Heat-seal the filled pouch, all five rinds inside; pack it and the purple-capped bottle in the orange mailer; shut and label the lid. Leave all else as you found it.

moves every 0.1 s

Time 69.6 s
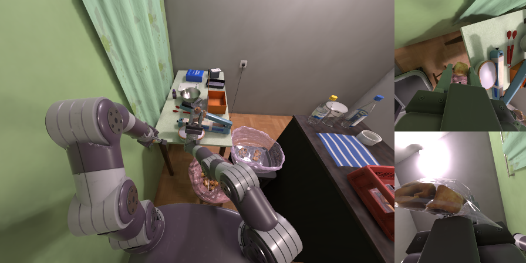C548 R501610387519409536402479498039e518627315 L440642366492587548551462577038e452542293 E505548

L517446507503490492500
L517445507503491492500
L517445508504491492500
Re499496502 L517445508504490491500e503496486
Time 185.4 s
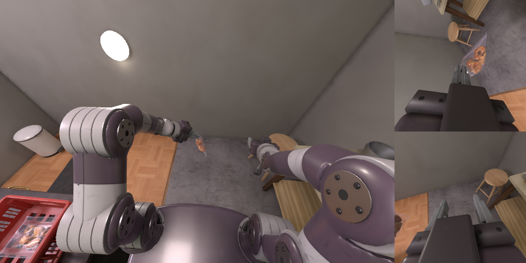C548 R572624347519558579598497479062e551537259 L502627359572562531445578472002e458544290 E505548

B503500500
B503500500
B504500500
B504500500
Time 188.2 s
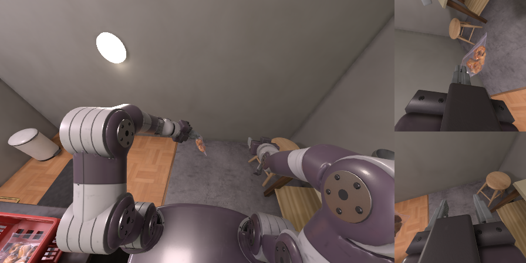C548 R572624347519558579598497479062e551537259 L502627359572562531445578472002e458544290 E505548

B504500500
B504500500
B503500500
B503500500
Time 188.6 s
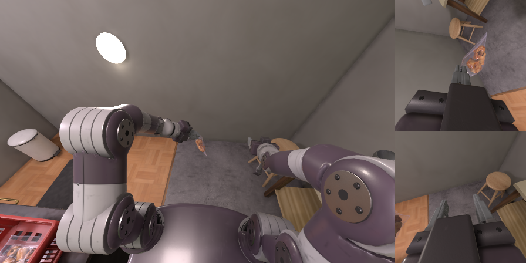C548 R572624347519558579598497479062e551537259 L502627359572562531445578472002e458544290 E505548

hold
B502500500
hold
B502500500
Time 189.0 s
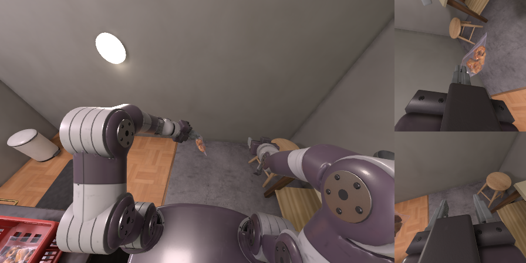C548 R572624347519558579598497479062e551537259 L502627359572562531445578472002e458544290 E505548

hold
hold
B501500500
B509499500
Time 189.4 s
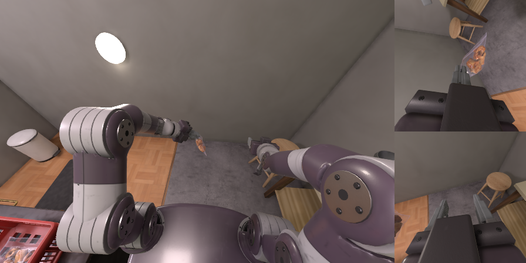C548 R572624347519558579598497479062e551537259 L502627359572562531445578472002e458544290 E505548

B524499500
B540499500
B551500500
B555500500
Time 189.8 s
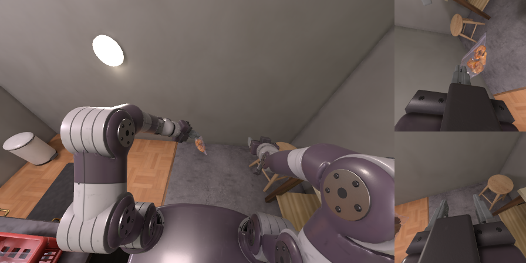C548 R572624348519558579598497479062e552537261 L502627360572562531445578472002e458544292 E505548

B553499500
B544499500
B530499500
B514500501
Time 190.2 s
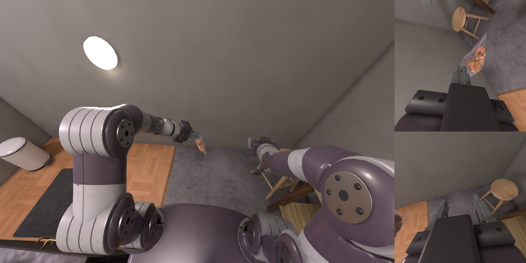C548 R572625346519558579598497479062e551537257 L502627358572562531445578472002e457544288 E505548

B511501511
B519502528
B532503545
B539504553
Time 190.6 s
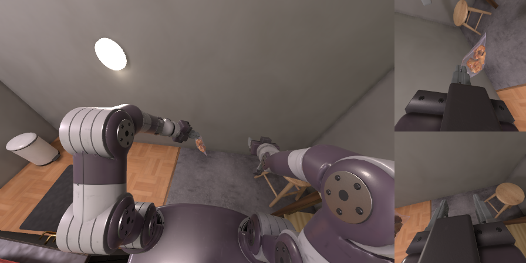C548 R572624348519557580598497479062e552537262 L502626360572562532445579473002e458544293 E505548

B539504551
B529503539
B514501520
hold
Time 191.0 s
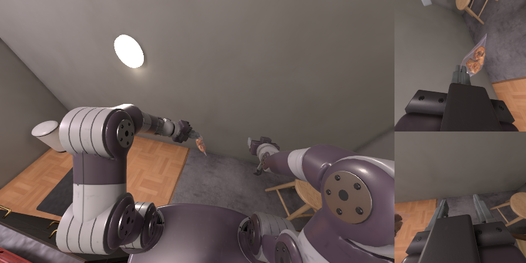C549 R572625346519558579598496479062e551537256 L502627358572562531445578471002e458544287 E505548

B500500500
B501500502
B503500505
B505500506
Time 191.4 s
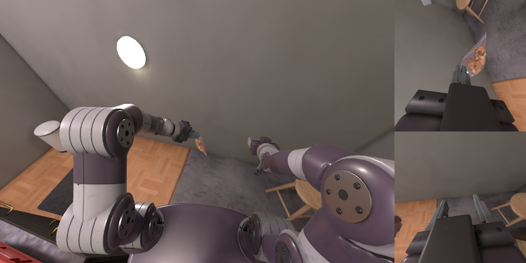C548 R572624347519558579598497479062e551537260 L502627359572562531445578472002e458544290 E505548

B506501507
B507501509
B508501511
B508500511
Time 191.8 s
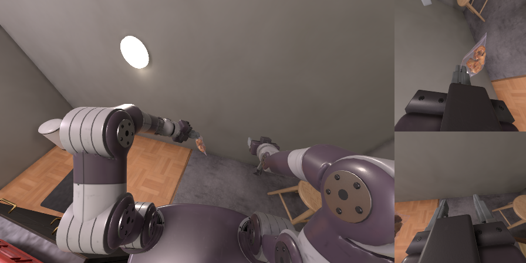C548 R572624347519558579598497479062e552537260 L502627359572562531445578472002e458544290 E505548

B509500512
B509500513
B510501514
B510501514
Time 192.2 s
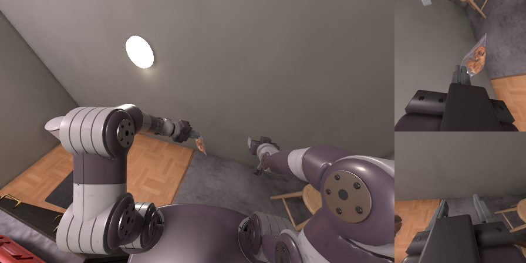C548 R572624347519558579598497479062e551537259 L502627359572562531445578472002e458544290 E505548

B511501514
B511501515
B511501515
B511501515
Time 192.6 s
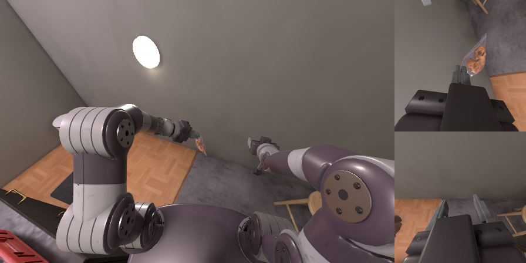C548 R572624347519558579598497479062e551537259 L502627359572562531445578472002e458544290 E505548

B511501515
B511501515
B511500514
B511500514
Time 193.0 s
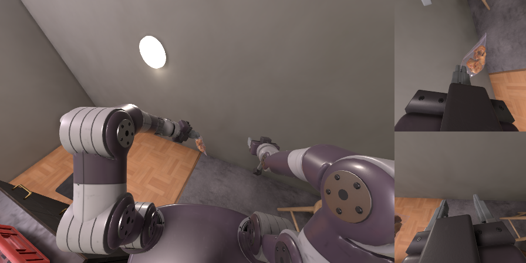C548 R572624347519558579598497479062e552537259 L502627359572562531445578472002e458544290 E505548

B510501513
B509501512
B508501511
B507500511
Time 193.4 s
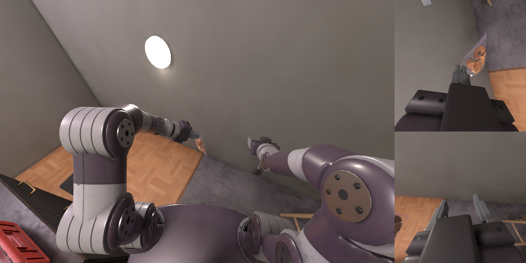C548 R572624347519558579598497479062e552537259 L502627359572562531445578472002e458544290 E505548

B507500510
B506500508
B505501506
B504501505
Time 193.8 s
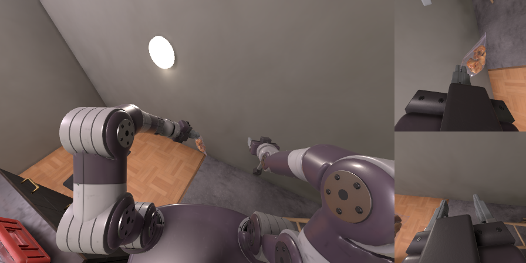C548 R572625347519558579598497479062e551537259 L502627359572562531445578472002e458544290 E505548

B503500504
hold
hold
hold
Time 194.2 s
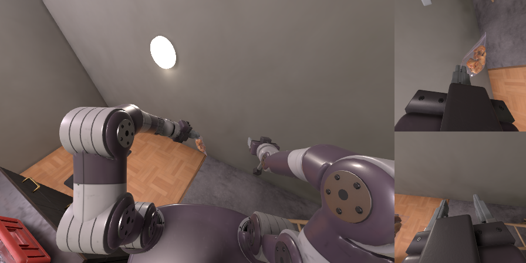C548 R572625347519558579598497479062e551537259 L502627359572562531445578472002e458544290 E505548

B501500501
hold
B501500502
B501500503
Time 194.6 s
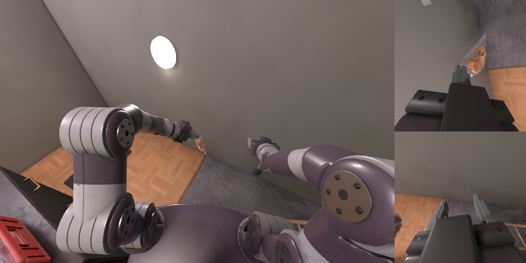C548 R572624347519558579598497479062e551537259 L502627359572562531445578472002e458544290 E505548

B502500503
B503501503
B503501504
B503500505
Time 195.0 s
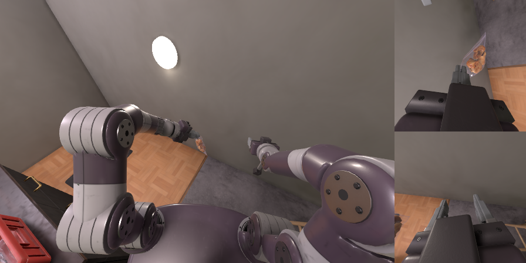C548 R572624347519558579598497479062e551537259 L502627359572562531445578472002e458544290 E505548

B503500505
B504500505
B504500505
B505500505
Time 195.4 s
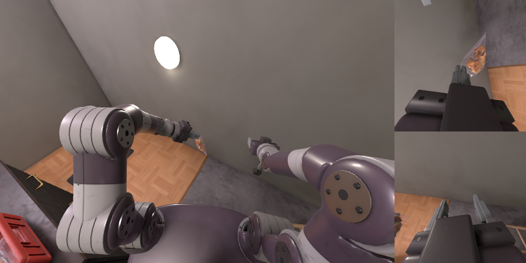C548 R572624347519558579598497479062e551537260 L502627359572562531445578472002e458544290 E505548

B505500506
B505501507
B505501507
B505500507
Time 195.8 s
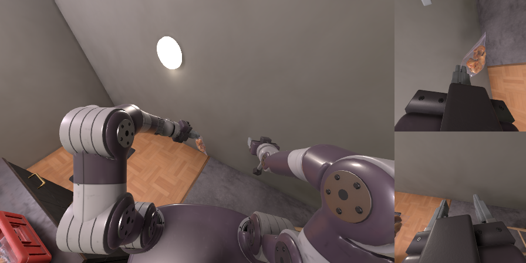C548 R572624347519558579598497479062e551537259 L502627359572562531445578472002e458544290 E505548

B505500507
B505500507
B505501507
B506500508
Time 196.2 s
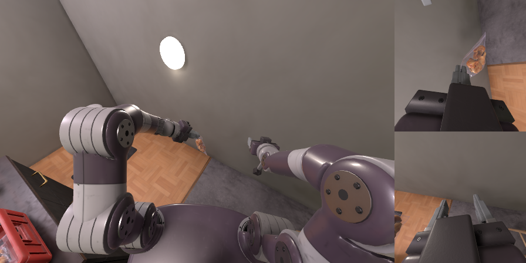C548 R572624347519558579598497479062e551537259 L502627359572562531445578472002e458544290 E505548

B506500508
B506500508
B505501507
B506501508
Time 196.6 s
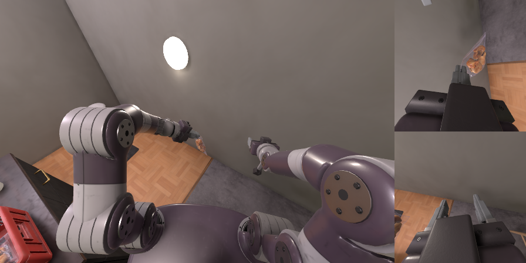C548 R572625347519558579598497479062e551537259 L502627359572562531445578472002e458544290 E505548

B506500508
B506500508
B505500507
B505501507
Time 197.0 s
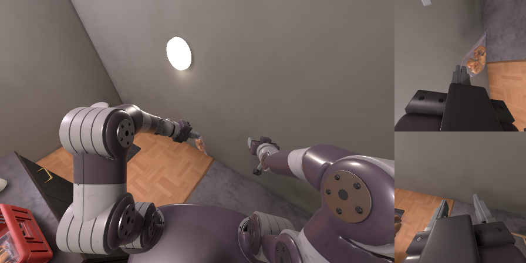C548 R572625347519558579598497479062e551537259 L502627359572562531445578472002e458544290 E505548

B505500507
B505500507
B505500506
B505501506
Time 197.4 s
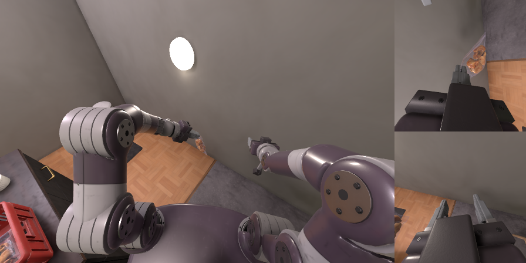C548 R572624347519558579598497479062e551537259 L502627359572562531445578472002e458544290 E505548

B504501506
B504500506
B504500505
B503500504
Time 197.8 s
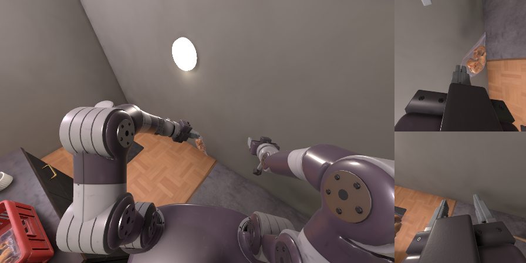C548 R572624347519558579598497479062e552537259 L502627359572562531445578472002e458544290 E505548

B503500504
B503500504
B503500504
hold
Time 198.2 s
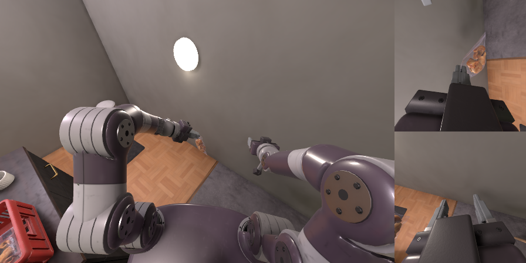C548 R572624347519558579598497479062e551537259 L502627359572562531445578472002e458544290 E505548

B502500502
B501500502
B501500502
hold
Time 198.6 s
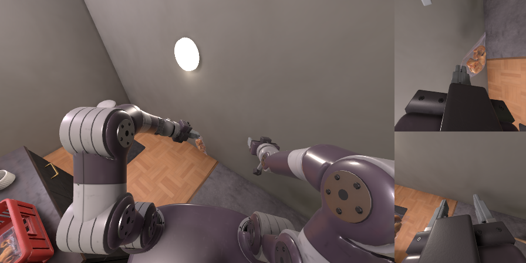C548 R572624347519558579598497479062e551537259 L502627359572562531445578472002e458544290 E505548

B502501502
B509501512
B522502530
B535503547
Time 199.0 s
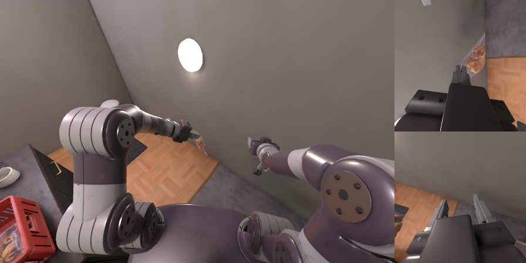C548 R572624348519557580598497479062e551537261 L502626360572562532445579472002e458544292 E505548

B542504557
B541504556
B533504545
B520502527
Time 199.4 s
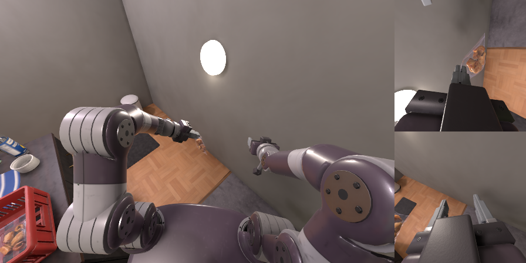C548 R572625346519558579598497479062e551537257 L502627358572562531445578472002e457544288 E505548

hold
B501501501
B501501501
B503501504
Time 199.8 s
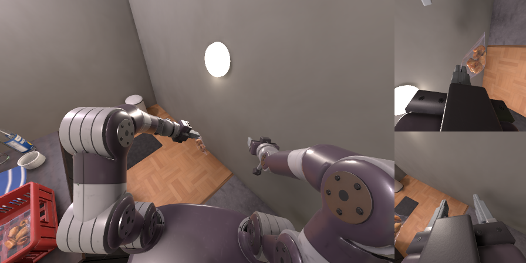C548 R571624347519557580598497479062e551537261 L501626359572562531445579472002e457544292 E505548

B505500506
B506500507
B506500508
B507501509
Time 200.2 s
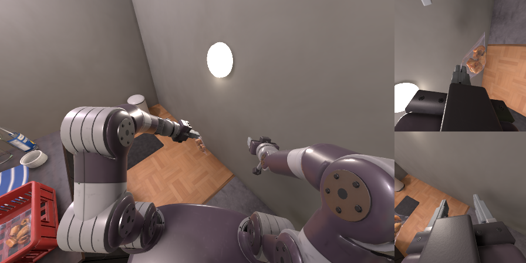C548 R571624348519558579598497479062e550537261 L501627360572562531444578472002e456545292 E505548

B508501510
B508501512
B509500513
B510500513
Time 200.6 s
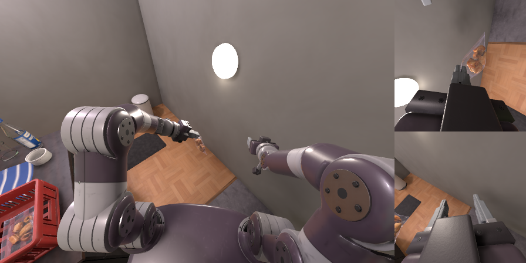C548 R571624348519558579598497479062e550537261 L501627360572562531445578472002e456545293 E505548

B510500514
B510501515
B510501515
B511501515
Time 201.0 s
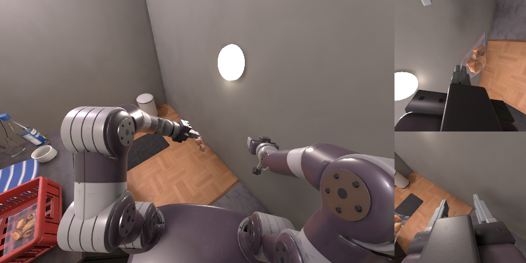C548 R571624348519558579598497479062e550537261 L501627360572562531445578472002e456545292 E505548

B511500515
B511500515
B511501515
B511501515
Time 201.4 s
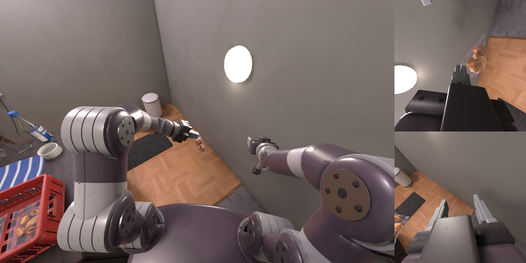C548 R571624348519558579598497479062e550537261 L501627360572562531444578472002e456545292 E505548

B510501514
B510501513
B509500512
B508500512
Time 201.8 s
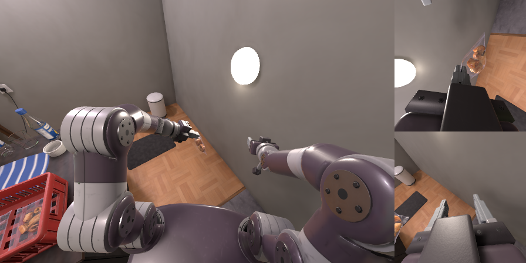C548 R571624348519558579598497479062e551537260 L501627360572562531445578472002e457545292 E505548

B507500511
B507500510
B506500508
B505501507
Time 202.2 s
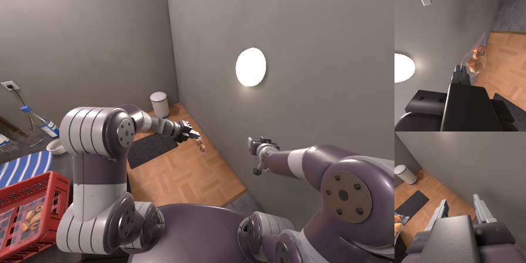C548 R572624347519558579598497479062e551537259 L502627359572562531445578472002e458544290 E505548

B505501506
B504500504
B503500503
hold
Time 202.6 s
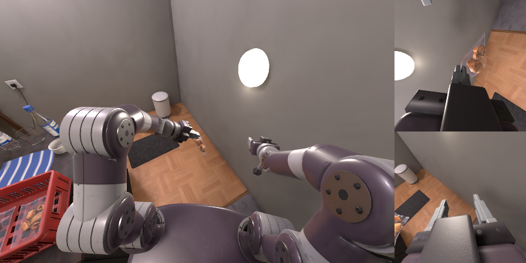C548 R572625347519558579598497479062e551537259 L502627359572562531445578472002e458544290 E505548

hold
hold
B500500501
B501500502
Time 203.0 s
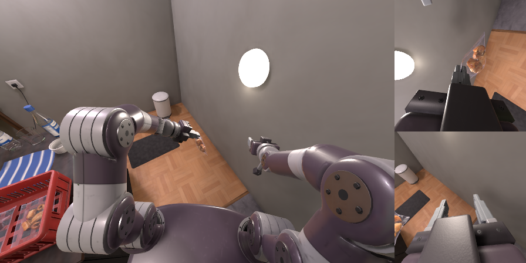C548 R572624347519558579598497479062e551537259 L502627359572562531445578472002e458544290 E505548

B502500502
B502500502
B502500503
B503500504
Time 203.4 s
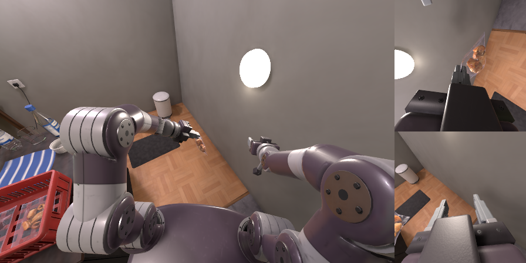C548 R572624347519558579598497479062e551537259 L502627359572562531445578472002e458544290 E505548

B503500504
B503501504
B504501505
B504500506
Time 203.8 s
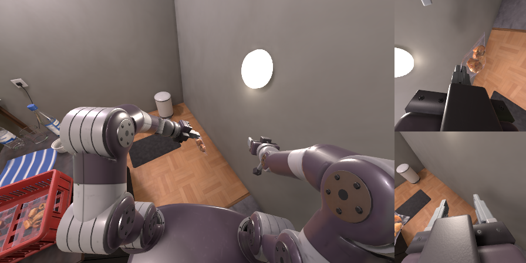C548 R572624347519558579598497479062e551537259 L502627359572562531445578472002e458544290 E505548

B504500506
B504500506
B505500506
B505500506
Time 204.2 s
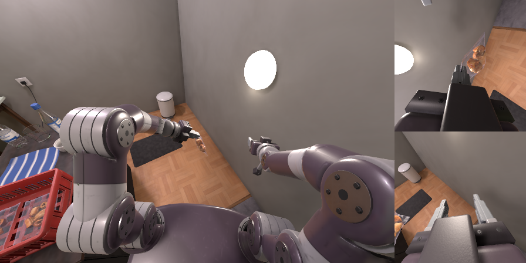C548 R572624347519558579598497479062e551537259 L502627359572562531445578472002e458544290 E505548

B505501507
B505501507
B506500507
B506500507
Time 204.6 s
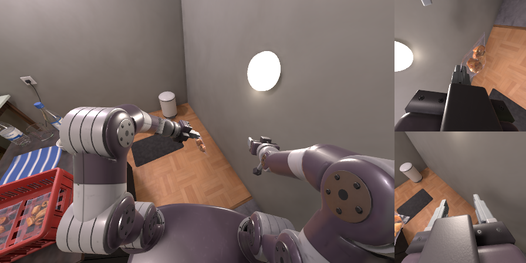C548 R572624347519558579598497479062e552537259 L502627359572562531445578472002e458544290 E505548

B506500508
B505501508
B505501508
B506500508
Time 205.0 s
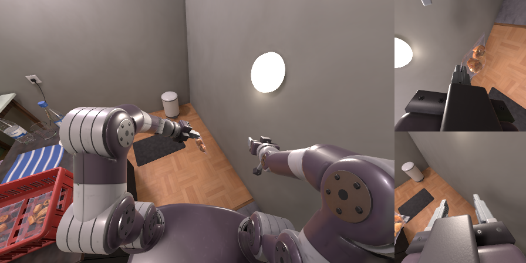C548 R572625347519558579598497479062e551537259 L502627359572562531445578472002e458544290 E505548

B506500508
B506500507
B505501507
B505500507
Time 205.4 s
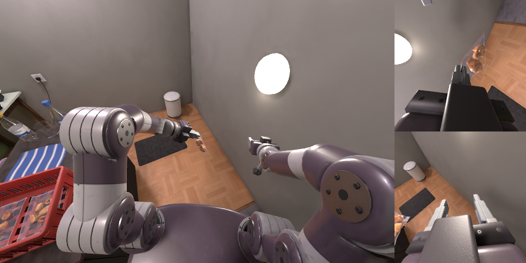C548 R572625347519558579598497479062e551537259 L502627359572562531445578472002e458544290 E505548

B505500508
B506500507
B505501507
B505501507
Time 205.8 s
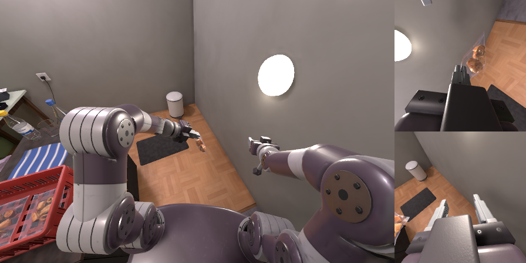C548 R572625347519558579598497479062e551537259 L502627359572562531445578472002e458544290 E505548

B505500507
B505500506
B504500505
B503500505
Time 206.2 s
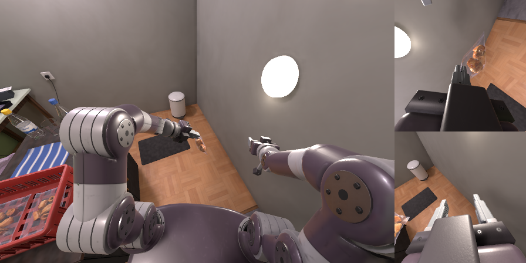C548 R572625347519558579598497479062e551537259 L502627359572562531445578472002e458544290 E505548

B503500505
B503501504
B503501504
B503500504
